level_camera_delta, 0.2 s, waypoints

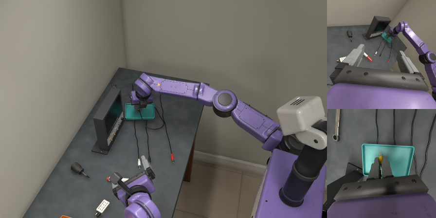R -114 1045 1085, -22 94 28, 95 14 29, 10. L -95 812 568, -24 36 90, 85 -37 37, 94. Camera 1081, 1 70 72, 100 -1 0

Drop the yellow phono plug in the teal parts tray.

R500503501500500500490 L500500500
